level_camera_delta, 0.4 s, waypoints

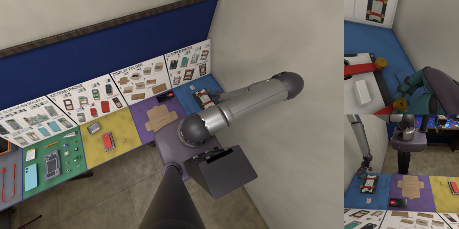R 358 873 482, 1 100 4, 44 -4 90, 16, tips 14 32 124, 24 61 126, 6 65 126, -10 40 59, -21 40 53. Base. Camera 932, 0 93 36, 100 0 0

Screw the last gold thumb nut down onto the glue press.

R498501499498619500485t502514496i499492497m500490497r499502498l500501499 B500500500
